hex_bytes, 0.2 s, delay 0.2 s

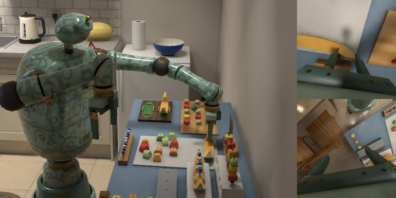R -140 591 1235, 0 100 0, 41 0 91, 110. L 297 864 1751, 0 100 -1, 16 1 99, 50. Base. Camera 1721, 0 37 93, 100 -1 0

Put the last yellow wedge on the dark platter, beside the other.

80080080080080080000080B81274E800800800979800800800
